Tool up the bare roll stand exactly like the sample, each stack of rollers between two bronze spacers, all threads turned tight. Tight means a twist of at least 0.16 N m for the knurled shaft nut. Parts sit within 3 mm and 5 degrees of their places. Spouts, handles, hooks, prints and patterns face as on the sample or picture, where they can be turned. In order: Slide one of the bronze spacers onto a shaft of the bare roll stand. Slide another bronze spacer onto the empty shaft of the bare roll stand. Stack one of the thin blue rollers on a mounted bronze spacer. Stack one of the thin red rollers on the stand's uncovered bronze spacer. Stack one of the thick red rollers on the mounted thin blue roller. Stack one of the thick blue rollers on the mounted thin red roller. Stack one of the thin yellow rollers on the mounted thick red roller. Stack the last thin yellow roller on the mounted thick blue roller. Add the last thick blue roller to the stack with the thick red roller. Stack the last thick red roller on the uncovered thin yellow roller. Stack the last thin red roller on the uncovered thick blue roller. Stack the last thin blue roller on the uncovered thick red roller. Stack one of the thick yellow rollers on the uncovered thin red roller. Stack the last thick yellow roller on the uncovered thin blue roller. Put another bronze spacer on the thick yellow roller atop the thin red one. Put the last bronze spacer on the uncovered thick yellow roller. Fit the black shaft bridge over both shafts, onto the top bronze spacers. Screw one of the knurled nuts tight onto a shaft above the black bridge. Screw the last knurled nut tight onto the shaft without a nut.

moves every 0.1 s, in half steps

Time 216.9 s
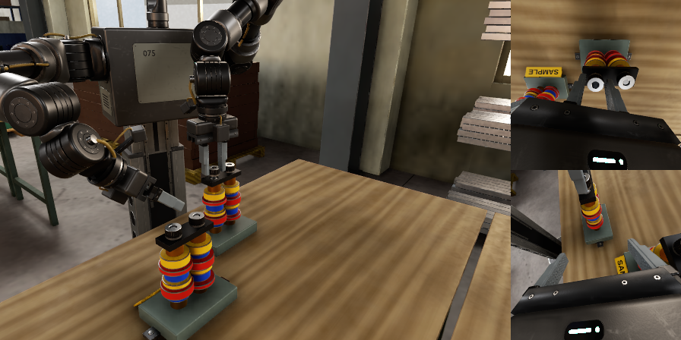C522 R454584418546567558578500438110e364521405 L477581448500600500578500562036e506477494

hold
L501498502
hold
hold
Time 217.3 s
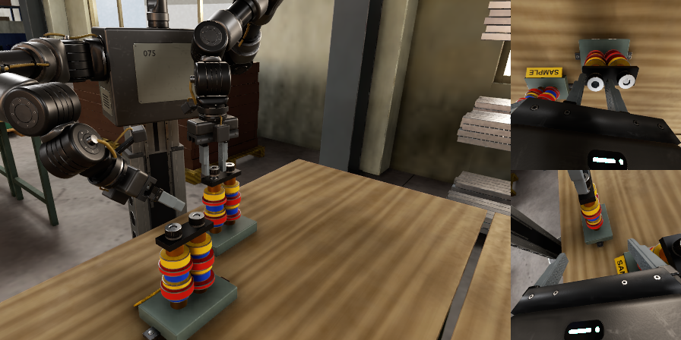C522 R454584418546567558578500438110e364521405 L477581448500600500578500562036e506476494

L500500500
hold
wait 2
L500500500500450500500
L500500500500402500500
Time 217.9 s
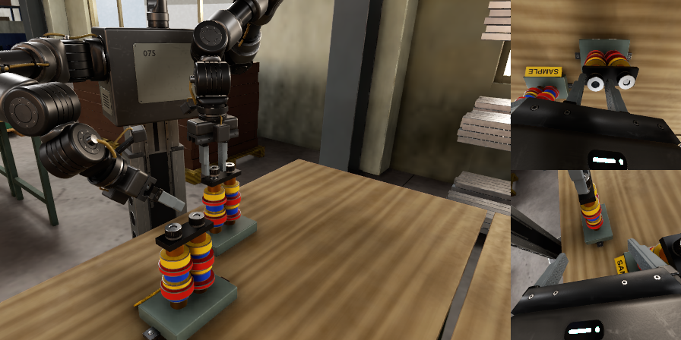C522 R454584418546567558578500438110e364521405 L477581448500600500572500569036e507477494

L500500500500370500500
L500500500500368500500
L500500500500366500500
L500500500500368500500
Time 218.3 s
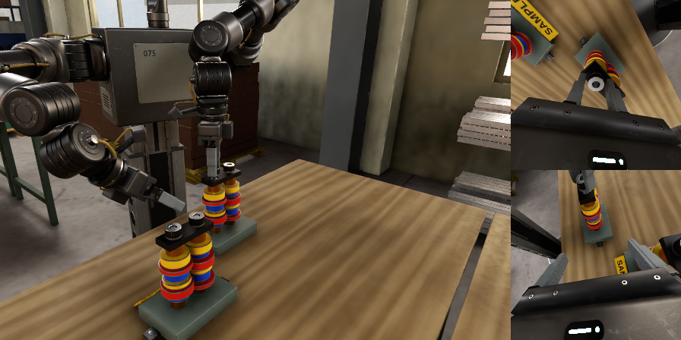C522 R454584418546567558578500438110e364521405 L477581448500600500494500600036e512483493

L500500500500368500500
L499500503500368500500
L501500502500368500500
L500500500500366500500e513524495
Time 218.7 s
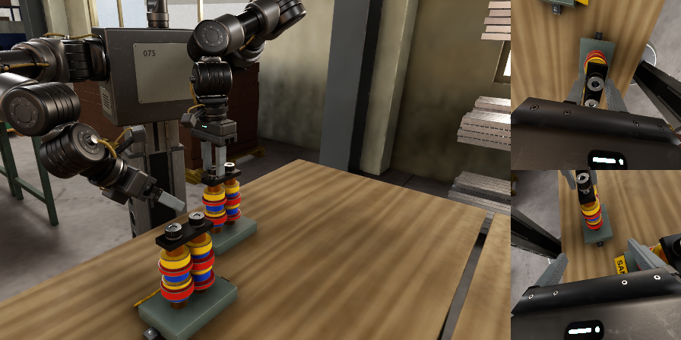C522 R454584418546567558578500438110e364521405 L477581448500600500419500559036e516489492

L500500500500366500500
L498500501500368500500e503508498
L498500501500368500500
L500498500499368498500e496496500
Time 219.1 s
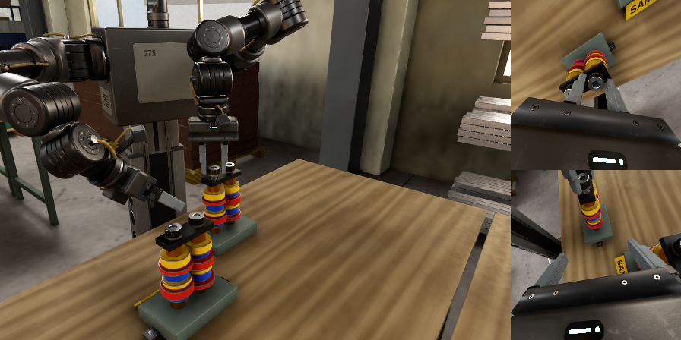C522 R454584418546567558578500438110e364520405 L477581448500600500403500474036e517492491

L500500500500366500500e500502500
L501500502500366500500e497492502
L500500500500368500500
L500498500500368500500e497498499
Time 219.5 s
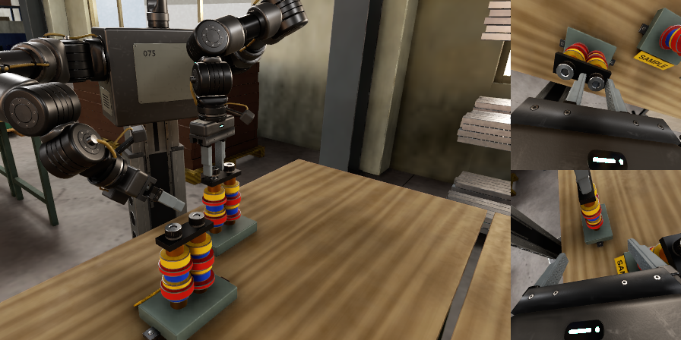C522 R454584418546567558578500438110e364521405 L477581448500600500459500409036e517492491

L500500500500366500500e502504499
L501500502500366500500e498494501
L498500501500368500500e500500500
L500500500500368500500e499494503
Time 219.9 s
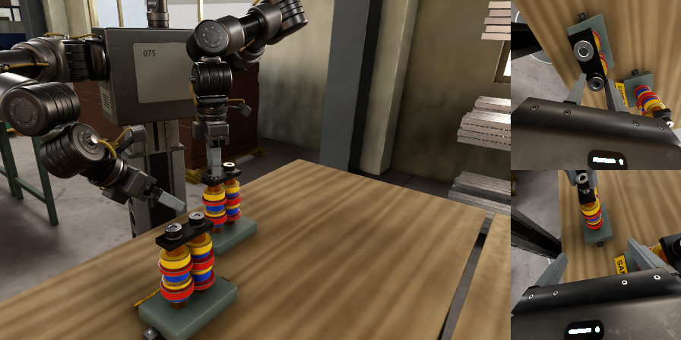C522 R454584418546567558578500438110e364520405 L477581448500600500544500410036e517492491

L500500500500366500500e500502500
L500500500500366500500e501498502
L500500500500368500500
L500498500498376501464e508514498
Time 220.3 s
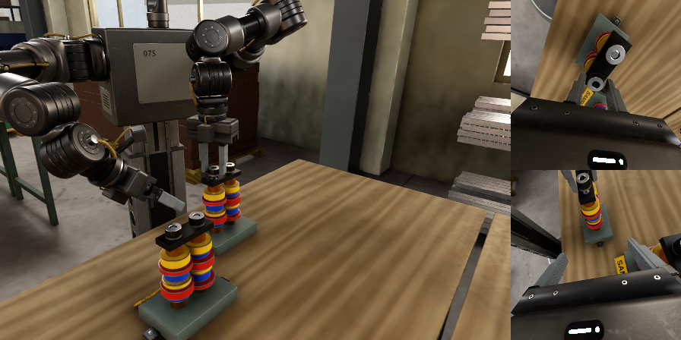C522 R454584418546567558578500438110e364521405 L477581448500600500598500478036e517492491

L501500502498418501500
L501500502500462500500
hold
hold
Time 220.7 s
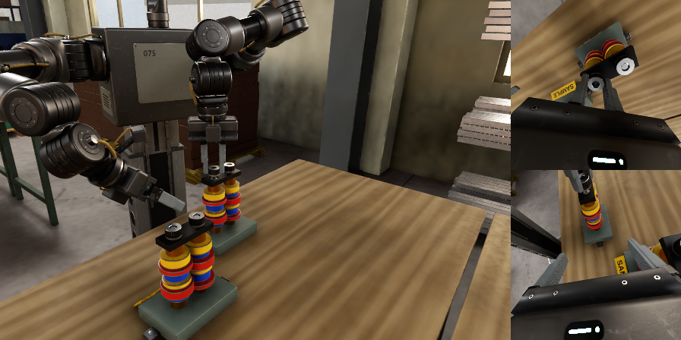C522 R454584418546567558578500438110e364521405 L477581448500600500599500515027e518494490

hold
L501500502500550500500
L501500502500600500500e491478505
L501502502500630500500
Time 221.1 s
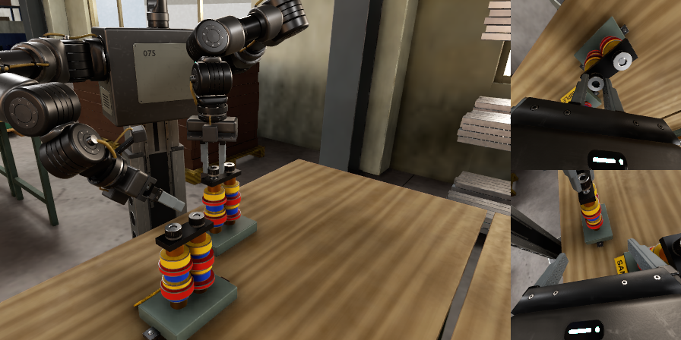C522 R454584418546567558578500438110e364521405 L477581448500600499599500485027e517492491

L501502502500632500500
L501502502502634499500e482468505
L501502502502634499500
L501502502500632500500
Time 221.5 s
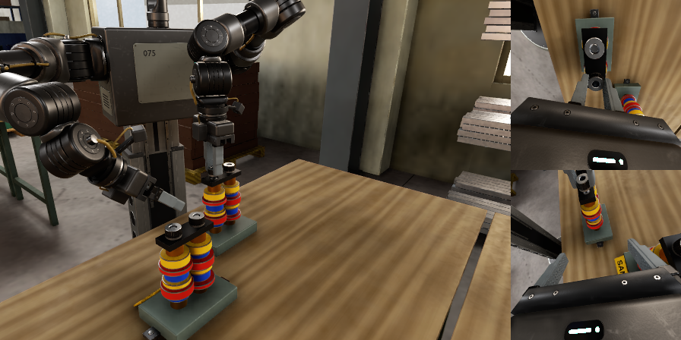C522 R454584418546567558578500438110e364520405 L477581448500600500551500414027e514486492

L501502502499632498500e478470506
L501502502499634498500
L501502502499632498500
L501502502499634498500e472472507
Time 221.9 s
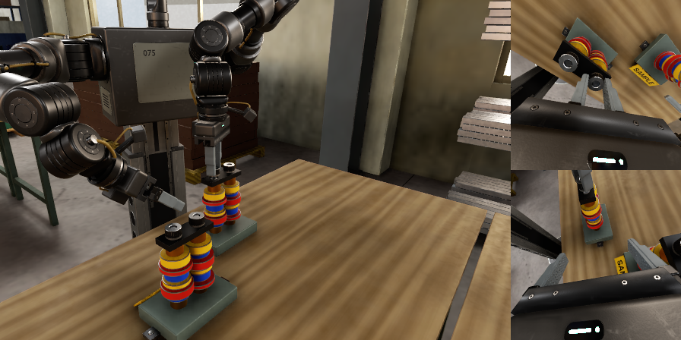C522 R454584418546567558578500438110e364520405 L477581448500600500467500406027e511481493

L501502502499634498500e477480504
L501502502499634498500e485488502
L501502502499634498500e497500499
L500502500500632500500e499502498
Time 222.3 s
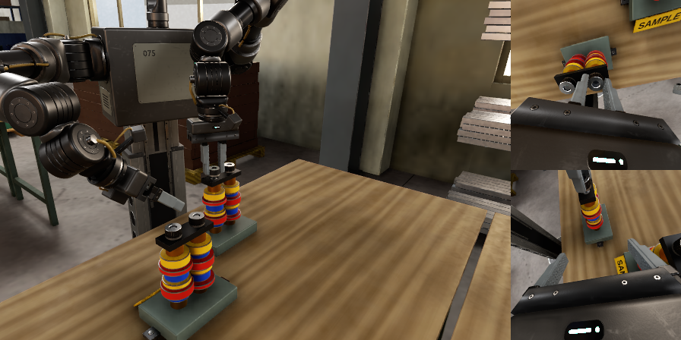C522 R454584418546567558578500438110e364521405 L477581448500600500406500467027e508478494

L500502500500632500500e497500499
L500502500500632500500e499500498
L500502500500634500500e500502500
L500502500500632500500e502502499
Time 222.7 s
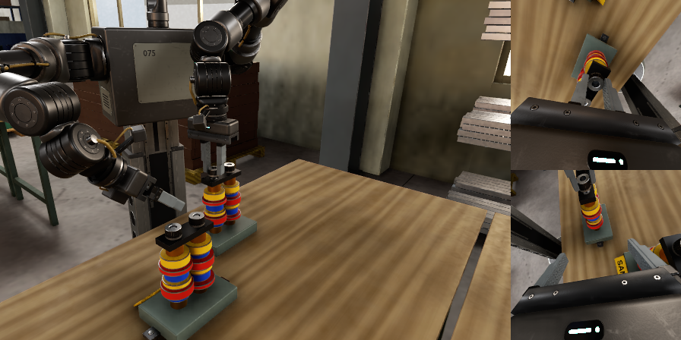C522 R454584418546567558578500438110e364520405 L477581448500600500414500552027e508478494

L500502500499634498500e502502499
L500502500499634498500e499502498
L500502500500634500500e502504499
L500502500500634500500e500502500
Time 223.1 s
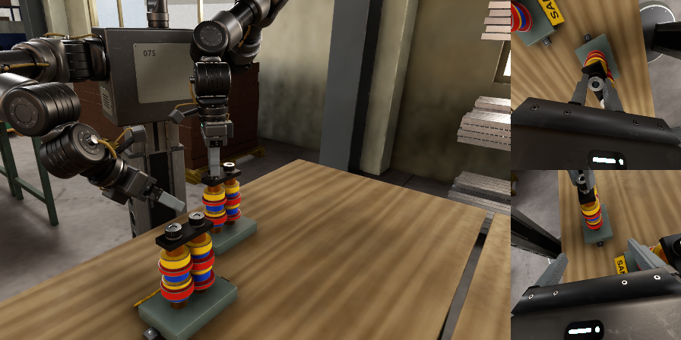C522 R454584418546567558578500438110e364521405 L477581448500600500487500599027e508478494

L501502502500632500500e497498499
L500502500499632498500
L501502502499626498510
L501500502500584500509
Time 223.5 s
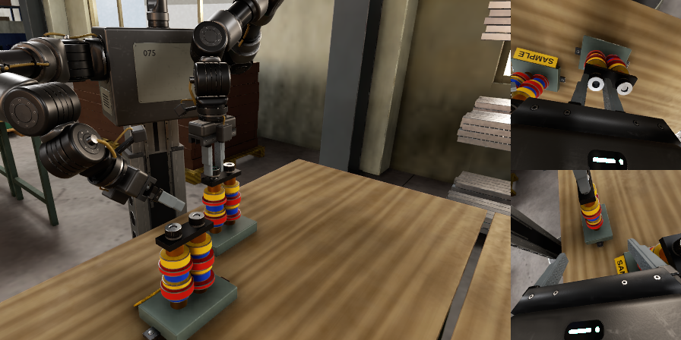C522 R454584418546567558578500438110e364520405 L477581448500600500567500574031e506476494

L500500500500538500500
hold
hold
hold
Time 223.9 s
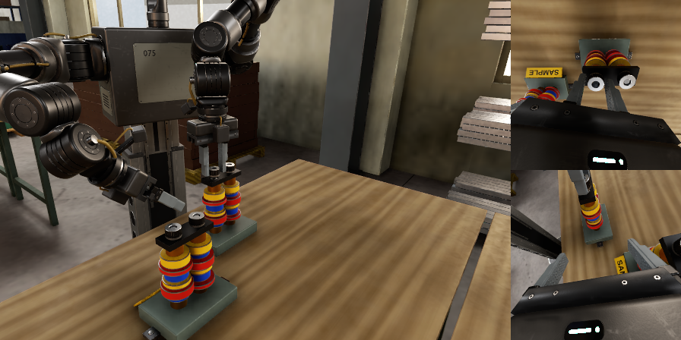C522 R454584418546567558578500438110e364520405 L477582448500600500578500562036e505476494

hold
L501500502500450500500
L501500502500400500500
L500500500500372500500
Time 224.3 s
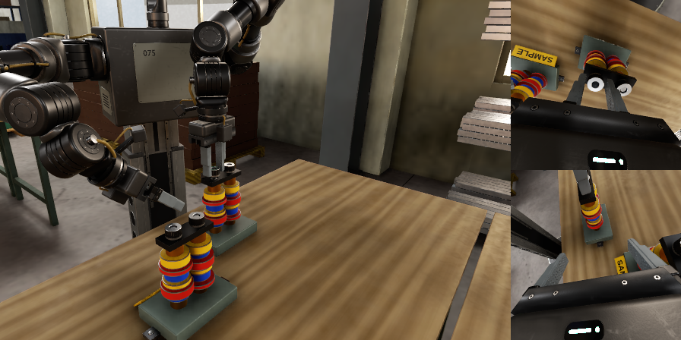C522 R454584418546567558578500438110e364520405 L477582448500600500547500588036e507477494

L500500500500368500500
L500500500500368500500
L500500500500368500500
L500500500498368501500
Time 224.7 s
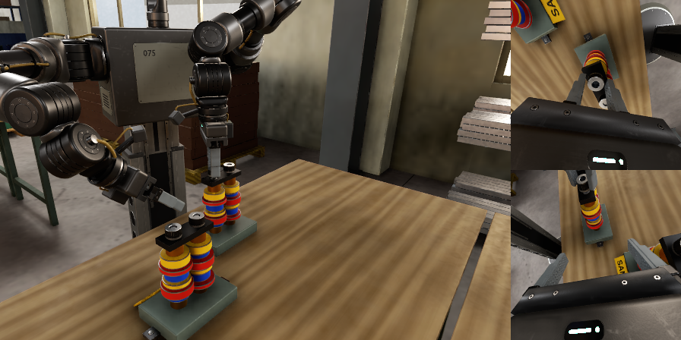C522 R454584418546567558578500438110e364520405 L477581448500600500462500593036e512483493

L500500500498368501500
L501500502500366500500
L500500500500366500500
L500500500500368500500e510524494
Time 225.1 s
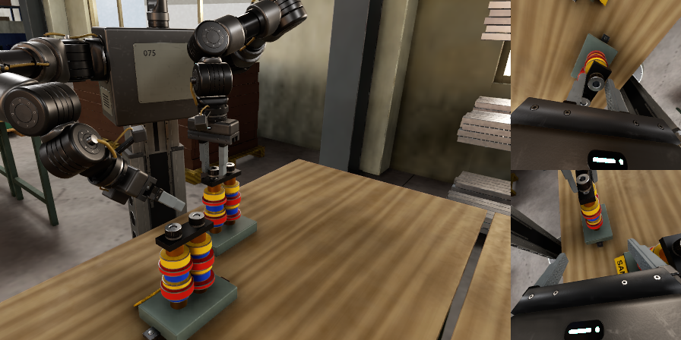C522 R454584418546567558578500438110e364520405 L477582448500600500404500529036e516489491

L498500501500368500500
L498500501500366500500e502508499
L500500500500368500500
L500498500500368500500e498496501
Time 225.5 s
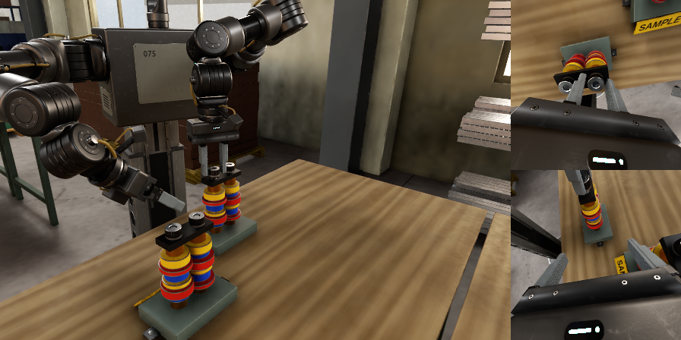C522 R454584418546567558578500438110e364521405 L477582448500600500417500444036e517492491

L500498500500366500500e500500500
L501500502500366500500e496492500
L499502503500366500500
L500500500500368500500e498496501
